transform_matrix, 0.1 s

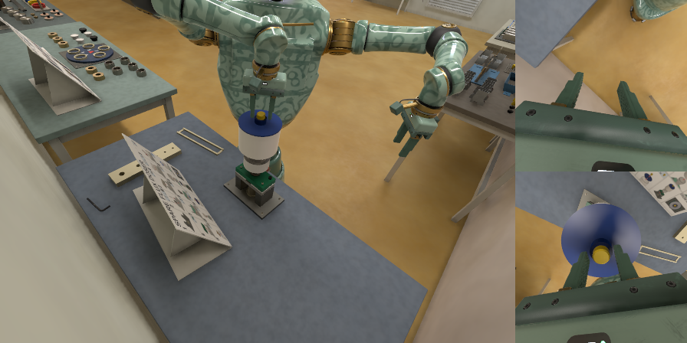R 377 -35 377, 0 0 -100, -9 -100 0, 41. L 430 396 326, 0 0 -100, -99 14 0, 56. Base. Camera 1004 -83 792, -69 6 -73, 1 100 7
right matrix: 0.996 -0.092 0.001 0.377 -0.092 -0.996 -0.002 -0.035 0.001 0.002 -1.000 0.377; gripper: 0.041
left matrix: -0.140 -0.990 -0.003 0.430 -0.990 0.140 -0.003 0.396 0.003 0.003 -1.000 0.326; gripper: 0.056
base: 0.000 0.000 0.000

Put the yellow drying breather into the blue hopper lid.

right matrix: 0.996 -0.092 0.001 0.377 -0.092 -0.996 -0.001 -0.036 0.001 0.001 -1.000 0.396
